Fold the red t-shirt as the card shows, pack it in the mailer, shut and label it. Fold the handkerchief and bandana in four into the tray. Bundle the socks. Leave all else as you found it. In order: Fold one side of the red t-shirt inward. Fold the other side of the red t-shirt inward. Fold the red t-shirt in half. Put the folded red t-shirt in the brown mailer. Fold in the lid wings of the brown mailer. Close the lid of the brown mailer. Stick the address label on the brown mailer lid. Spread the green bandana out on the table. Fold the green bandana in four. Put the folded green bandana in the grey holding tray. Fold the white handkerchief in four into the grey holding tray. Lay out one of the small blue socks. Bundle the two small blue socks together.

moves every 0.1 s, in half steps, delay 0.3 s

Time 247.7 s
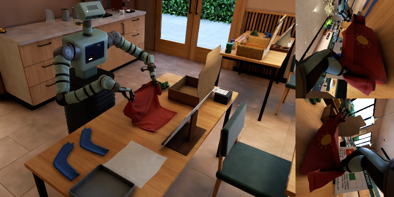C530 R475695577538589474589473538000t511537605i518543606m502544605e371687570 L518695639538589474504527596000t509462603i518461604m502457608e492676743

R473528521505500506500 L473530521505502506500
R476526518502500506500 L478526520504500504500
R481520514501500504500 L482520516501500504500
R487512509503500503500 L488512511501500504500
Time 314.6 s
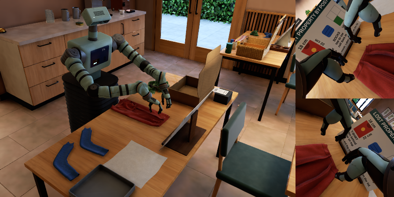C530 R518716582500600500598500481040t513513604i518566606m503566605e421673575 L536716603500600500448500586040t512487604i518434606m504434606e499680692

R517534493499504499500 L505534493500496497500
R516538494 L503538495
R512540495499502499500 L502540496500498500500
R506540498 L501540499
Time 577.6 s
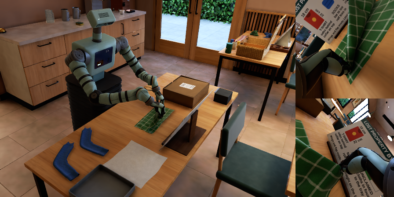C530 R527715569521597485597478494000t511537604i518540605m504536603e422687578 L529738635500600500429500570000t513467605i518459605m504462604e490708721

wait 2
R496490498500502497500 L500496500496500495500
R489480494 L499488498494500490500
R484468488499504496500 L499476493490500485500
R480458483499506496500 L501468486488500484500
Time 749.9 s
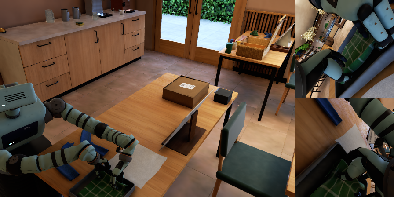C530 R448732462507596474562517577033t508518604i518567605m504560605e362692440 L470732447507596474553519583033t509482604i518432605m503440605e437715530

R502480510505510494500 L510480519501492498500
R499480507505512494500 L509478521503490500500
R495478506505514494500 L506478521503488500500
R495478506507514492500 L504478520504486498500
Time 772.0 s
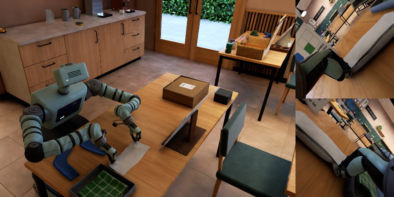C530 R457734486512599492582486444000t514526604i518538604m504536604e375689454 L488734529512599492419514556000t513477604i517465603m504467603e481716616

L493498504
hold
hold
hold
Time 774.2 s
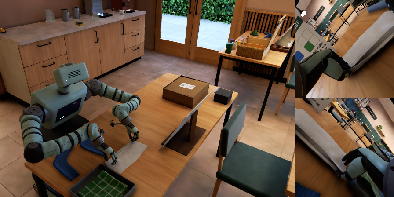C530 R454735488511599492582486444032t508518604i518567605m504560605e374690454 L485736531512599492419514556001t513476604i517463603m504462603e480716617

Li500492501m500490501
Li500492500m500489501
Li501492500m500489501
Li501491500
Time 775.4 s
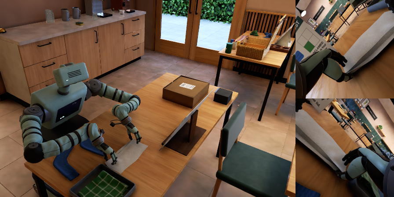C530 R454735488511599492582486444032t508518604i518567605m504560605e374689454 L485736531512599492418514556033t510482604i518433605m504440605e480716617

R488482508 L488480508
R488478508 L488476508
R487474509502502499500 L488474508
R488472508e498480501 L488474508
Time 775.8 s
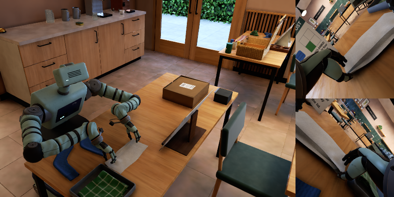C530 R453733489511599492582486444032t508518604i518567605m504560605e374688454 L483733532512599492418514556033t510482604i518433605m504440605e481715617

R492474507501500502500 L491472505501500502500
R495474504 L493472504503500503500
R497476503501500504500 L494476502501500504500
R497480503 L498480501501500504500
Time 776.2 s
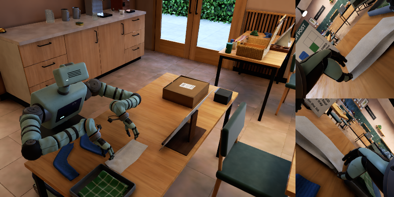C530 R450727490511599493581487443032t508518604i518567605m504560605e373683454 L481727534511599493418513556033t510482604i518433605m504440605e482711617

R498484501501500502500 L498484501503500503500
R498490501501500502500
hold
hold
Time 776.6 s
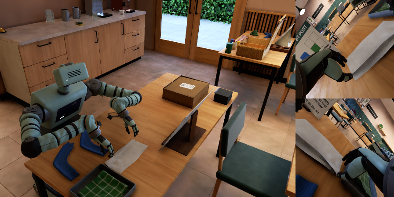C530 R450724491510599494582489443032t508518604i518567605m504560605e373681454 L481724534508599494418510556033t510482604i518433605m504440605e483707616

R498496501500494500500t504496500i500497500m500505500 L503496497500506500500t503504500i500502500m500495500
R500496503500490500500t504490500i500503500m500511500 L508496493500510500500t503510500i500497500m500489500
R501496504500484500500t504488500i500506500m500512500 L511496491500516500500t502512500i500494500m500488500
R501496504498478501500 L514494488500520500500
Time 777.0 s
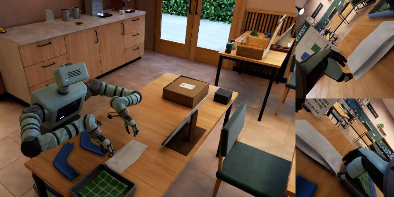C530 R450724491509599494583489445033t509518604i518567605m504561605e373681454 L481724533508599494419510557034t510483604i518433605m504439605e483708616

R501496507498476501500 L515494484502524499500
R502496509501474502500t500498500 L517494480502528499500
R504496507501472502500 L517496480501528502500
R505494509498472501500 L514496480501526502500
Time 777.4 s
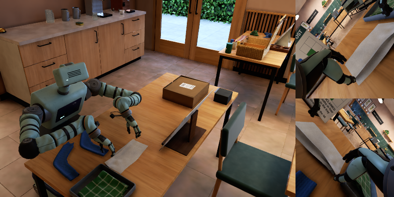C530 R451724492509599495591490460053t513506604i518572605m504572605e370683453 L485723530507600494430509571054t512494604i518427605m504427605e482710616

R505496509500472503500 L513496481502528499500
R505496509501472502500 L510496481500528500500
R505496512500472500500 L510496481500526500500e494516481
R506496513498472501500 L510496481502528499500
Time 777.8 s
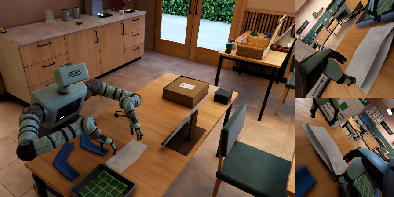C530 R452723493508600497597492479054t513506604i518573605m504572605e368684452 L488723526506600494445508583055t512494604i518427605m504427605e481712615

R508496512500472503500 L508496479502528499500
R508496512501472502500 L507496481500528500500
R506498513501472502500 L503496482501528502500
R506498513501472502500 L503496482503526500500
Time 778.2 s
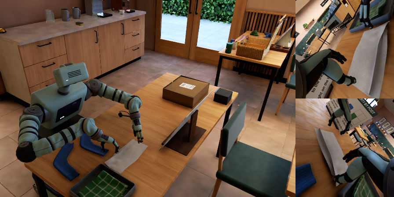C530 R454723496507600498600493500054t513505604i518573605m504572605e368686452 L491723521504600495464507593055t512494604i518427605m504427605e481714611

R508496512498472501500 L501496483500526500500
R508496512498472501500 L501496483500528500500
R510498515501472502500 L500498484502528499500
R510498515501474502500 L497498481502528499500
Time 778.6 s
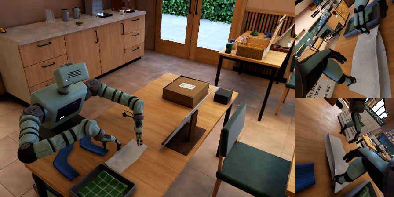C530 R456723499506600499597495525054t513505604i518573605m504572605e370688452 L492723516502600495487505599055t512494604i518427605m504427605e480713606

R510500515498474501500 L496500480501526502500
R512500514498472501500 L496500480501526502500
R515502517500472503500 L494500478502528499500
R516502515501472502500 L493502480502528499500
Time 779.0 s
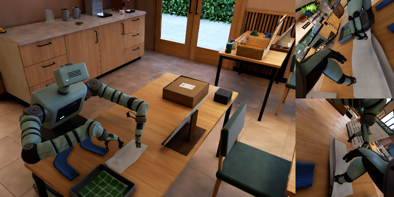C530 R459724501504600500591496542054t513505604i518573605m504572605e373690454 L491724512501600496506504600055t512494604i518427605m504427605e479712600

R517502517500472500500 L491502478500526500500
R517504517498472501500 L490504477500526500500
R519504518498472501500 L489504478502528499500
R519504518498474501500 L487504479503528500500
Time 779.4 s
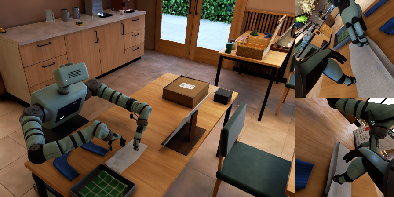C530 R462725505503600501579497561054t513505604i518573605m504572605e379693457 L490725507500600497528503596055t512494604i518427605m504427605e477710593

R517504517498476501500 L487502479503524500500
R516502515500478500500 L487502482502522499500
R513502512500482500500 L488502486500518500500
R508500509500488500500 L491500492500510500500
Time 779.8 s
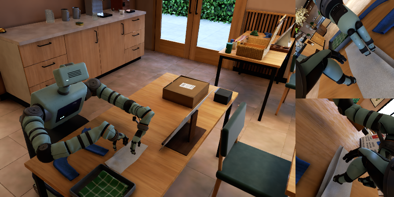C530 R467727508501600501565499576054t513506604i518573605m504572605e387695461 L488726501499600499547501588055t512494604i518427605m504427605e474707584

R502498506500494500500 L493498498
L496496501499502498500
hold
hold
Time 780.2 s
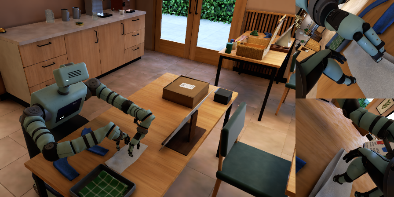C530 R469727510501600501556499583054t513506604i518573605m504572605e390696464 L486727499499600500555501584055t512494604i518427605m504427605e472705580

R498502501 L497500503
R500506500 L495506504
R500514500 L495512507
R500520500498500501500 L494518508
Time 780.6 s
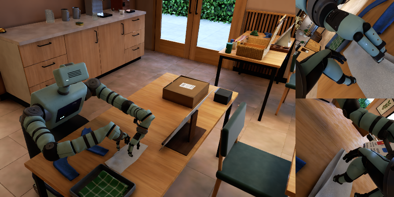C530 R469728510501600501556499583054t513506604i518573605m504572605e390697464 L486728499499600499556501583055t512494604i518427605m504427605e472706580

R500522500 L492522507502498499500
R498522501 L494522505
R498522501 L497522503
R498520501 L498520501
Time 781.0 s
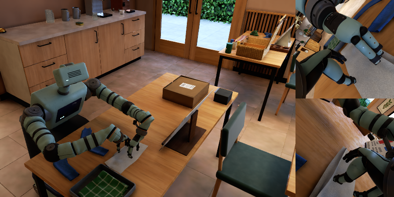C530 R470733510500600501556500583054t513506604i518573605m504572605e391699465 L485733500500600500555500584055t512494604i518427605m504427605e472709582

R498514501 L497514503
R498508501 L497508503
R497504503 L498502501
L498500501
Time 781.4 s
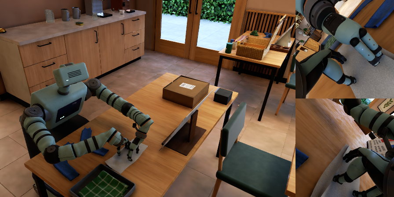C530 R470737510500600501556500583054t513506604i518573605m504572605e390702465 L485737500500600500555500584055t512494604i518427605m504427605e472712582

Ri500501500m500501500
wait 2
Rm500501501 Lt501500500
Rt501500500 Lm499500501
Rt501505500i500496500m500496501 Lt500494500i500504500m500504501
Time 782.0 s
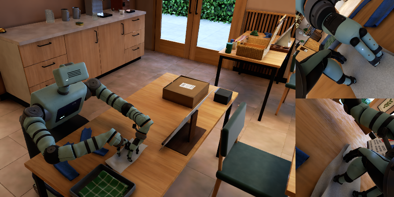C530 R470738510500600501557499582054t512506604i518573605m503572605e390702465 L485738500500600500555500584055t513495604i518427605m504427605e471712582

R498502501m500495500 L498502501m500505500
R498504501t500505500i500496500m500495500 Li500504500m500505500
Rt500505500i500495500m500495500 Lt500495500i500505500m500505500
R499506498i500495500m500495500 Lt500495500m500505500
Rt500505500i500495500m500495500 L500504503i500505500m500505500
Rt500505500i500495500m500495500 Lt500496500i500505500m500505500
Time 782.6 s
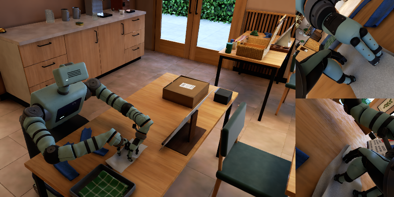C530 R469738510500600501556499583047t512509604i518569605m503569605e390702465 L485738500500600500555500584047t513491604i518431605m504432605e471712582

Ri500495500m500495500 Lt500496500i500505500m500505500
Rt500505500i500495500m500495500 L498504501t500496500i500505500m500505500
R500508500i500495500m500495500 Lt500495500i500505500m500505500
Rt500505500i500494500m500495500 Li500506500m500505500
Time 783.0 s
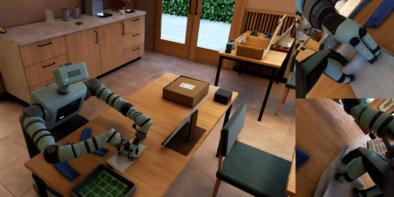C530 R469738510500600501556499583039t512511604i518564606m503563605e390703465 L485737500500600500555500584038t513487604i517436605m504438605e471712582

Ri500494500m500495500 Lt500495500i500506500m500505500
R499506498t501505500i500494500m500495500 Lt500495500i500506500m500505500
Rt501505500i500494500m500495500 Lt500495500i500506500m500505500
Rt501505500i500494500m500495500 Lt500495500i500506500m500505500
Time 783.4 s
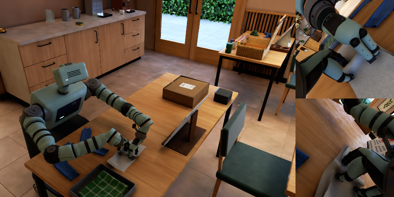C530 R470738510500600501556499583033t512513604i517560606m503558605e390703465 L485737500500600500555500584030t512484605i517441606m504443605e471712582

R499508498t500505500i500493500m500495500 Lt500495500i500506500m500505500
Rt500506500i500493500m500495500 Lt500494500i500506500m500505500
Rt500506500i500498499m500495500 Lt500494500i500507500m500505500
R499506498t500506500m500495500 Lt500494500i500507500m500505500
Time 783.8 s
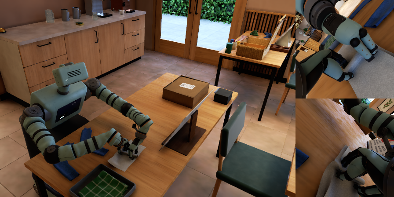C530 R470738510500600501556499583022t512518605i517554606m503551605e390703465 L485737500500600500555500584018t512480605i517448606m504450605e471712582

Rt500506500m500495500 Lt500493500m500505500
Rt500506500m500495500 Lt500493500i500502499m500505500
Rt500507500m500494500 L501504504t500493500m500506500
R500508500500502500500i500501500m500494499 Lt500497499m500505499
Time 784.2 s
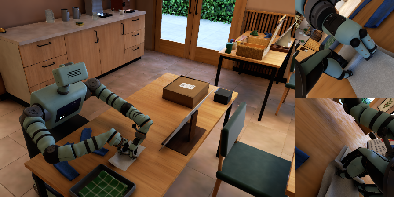C530 R469738510500600500556500583015t512522605i517553605m503546606e390702465 L485737500500600499555501584009t512475605i517452607m504455606e471712582

R500508500t500504499m500497499 L501506502t501485495i500511497m500506497
R500506500500500500500t502516495i500493498m501495497 Lt503471488i499520492m501510494
Rt503528489i499484495m501491495 Lt505462479i497526487m501514492
R498506501t505537481i499478491m501487493 L500506503
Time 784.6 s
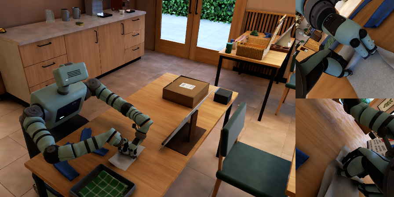C530 R469737510500600500557500582011t512524605i517553605m503542606e390702465 L485737500500600499555500584005t513473605i518455605m503456606e471712582

Rt505532483
Rm501487493 Lt503465480
Rt505532482 Lt503464480i497523487
Ri499485492m501486492 Lm501511494
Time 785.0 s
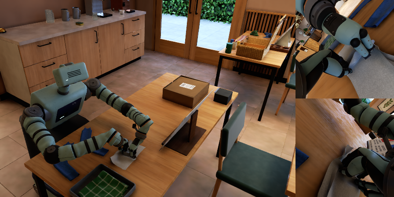C530 R470738510501600500557499582000t513531604i517544603m504543605e390702465 L485737500500600500555500584000t515470605i518459605m504460605e471712582

Rt505532482i499484492m501485492
R498508501 Lm501511493
Lt503463479i497523486m501511493
hold
R497506500
R497508500 L500508503
Rt505533482
hold
L501506502
Ri499484491
hold
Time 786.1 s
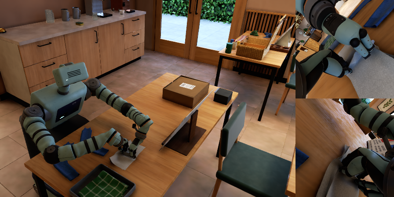C530 R470738510501600500557499582000t513532604i517544603m504543606e390703465 L485737500500600500555500584000t515470605i518459605m504460605e471712582

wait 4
L500508503
hold
hold
hold
R498502501 L501502502
R498496501 L501496502
R497488500 L500486503
R496478501m501484491 L497476503
R497470503 L497470503
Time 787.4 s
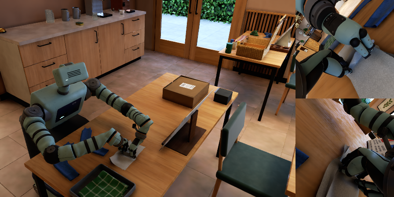C530 R470737510501600500557499582000t513532604i518544603m504543606e390702465 L485737500500600500555500584000t515470605i518459605m504460605e472712582

R497468500499500498500t505533481 L498468501
R500470497499498498500 L502470499499498498500
R500472494499496498500 L502472496497498497500
R500472494497498497500 L502470496497498497500
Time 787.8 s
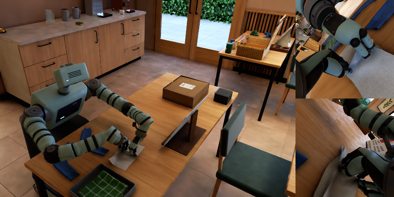C530 R470733510501600500557500582000t513532604i518544603m503543606e390699465 L485733500500600500555500584000t515470605i518459605m504460605e472709582

R500470494496498495500i498484491 L503470495497496497500
R502470496499496496500 L503472495498496494500
R503472495499498496500 L502472496498496494500
R503472495497498497500 L503470495497498497500
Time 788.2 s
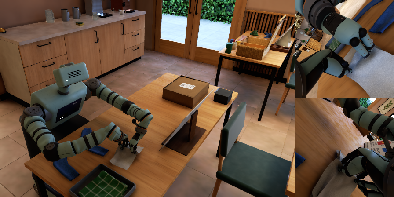C530 R470727508503600498555500583000t513532604i518544603m503543606e391696465 L486726499502600498553500585000t515470605i518459605m504460605e473706581

R503470495497496497500 L503470495497498497500
R503470495497496497500 L503470495497496497500
R503470495497498497500 L505472496497496497500
R505472493496498495500 L505472493498498494500
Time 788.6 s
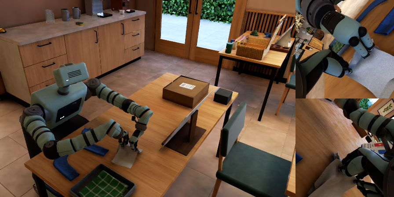C530 R472720506506600497553500585000t513532604i518544603m503543606e392693465 L487720497505600497551500586000t515470605i518459605m504460605e473702580

R505472493496498495500 L505472493498498494500
R505470493499496496500 L506472495498496494500
R506472492499496496500 L508472493496496495500
R506474492496498495500 L508474493497496497500
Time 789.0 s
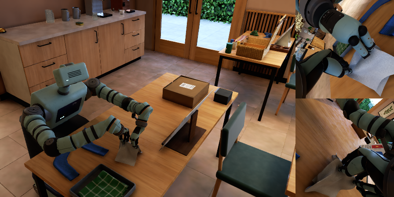C530 R473714505509599495551500586000t513532604i518544603m503543606e392689466 L489714495509600495549500587000t515470605i518459605m504460605e472697578

R506474492496498495500 L506474492499496496500
R508474491497498497500 L509476492498496494500
R509476489497496497500m502484491 L511476491496498495500
R512476489498496494500 L512476489496498495500
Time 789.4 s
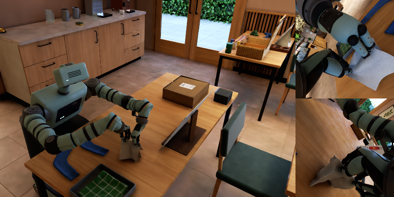C530 R475709502512599493549500587000t513532604i518544603m503543606e394686467 L491709493511599494546500589000t515470605i518459605m504460605e471693576

R512476489498498494500 L512478489498496494500
R509478489496498495500t505534481i499483491 L509480489498496494500
R508480491 L511482491
R506486492497498497500m502484491 L509484495497498497500
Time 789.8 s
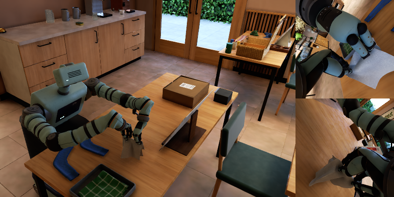C530 R478704500515599492547500588000t513531604i518544603m503542607e396684469 L494704490515599492545500590000t515470605i518459605m504460605e469687573

R505490496 L503490497497498497500
R502492499 L500496500
R498496501m502483490
hold
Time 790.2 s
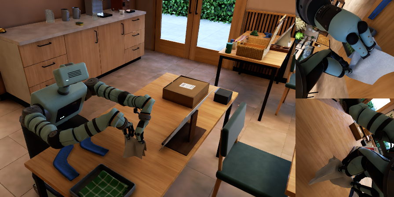C530 R480701497518598491545500589000t513532604i517544603m503543607e397682471 L496700488517598491543501590000t515470605i518459605m504460605e467683570

hold
hold
L498498504
hold
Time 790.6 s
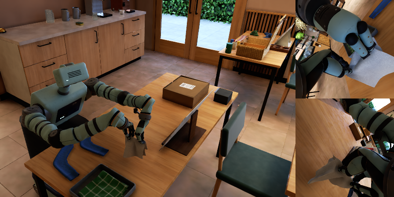C530 R481700497518598491545500589000t513531604i517544603m503542607e397682471 L497700487518598491543501590000t515470605i518459605m504460605e467683570

hold
hold
hold
hold
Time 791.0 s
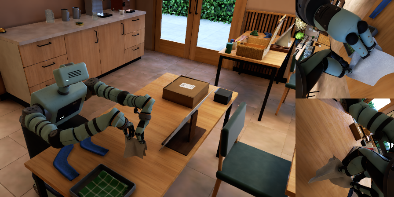C530 R481700497518598491545500589000t513531604i517544603m503542607e397682471 L497700487518598491543501590000t516470605i518459605m504460605e467683570

hold
B500496499
B500487497
B501475494
B501464491
B501455488
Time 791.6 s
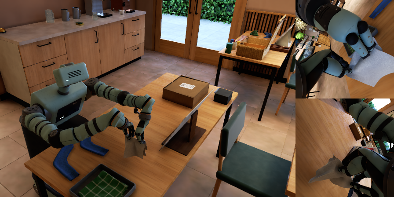C530 R480700496518598490545501589000t513531604i517544603m503542607e395682468 L496700486518598490543501590000t516470605i518459605m504460605e465683567

B501447486
L496496504 B502441485
B502438484
B501437483
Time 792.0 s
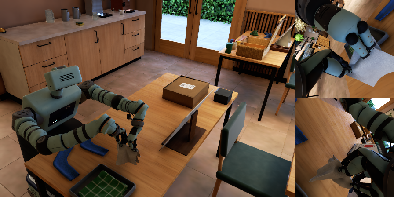C530 R467700477517598490548500588000t513531604i517544603m503542607e380682450 L483700467517598490546501589000t515470605i518459605m504460605e453683547

B501438484
B501442485
B501448486
B501456488
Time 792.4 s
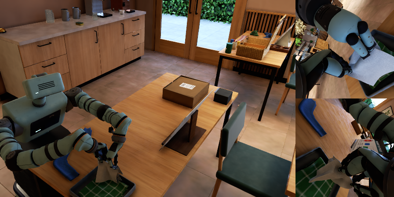C530 R446701447517598489553500585000t513531604i517544603m503542607e357682426 L461700437517598490550501587000t515470605i518459605m504460605e436683518

B501466491
B501477494
B501489497
hold
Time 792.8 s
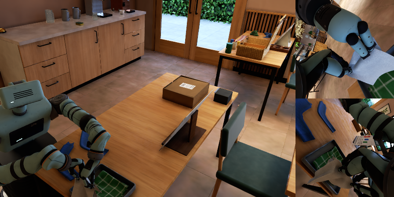C530 R427700425517598489556500583000t513531604i517544603m503542607e340682409 L442700414517598489553500585000t515470605i518459605m504460605e422683499

hold
hold
hold
hold
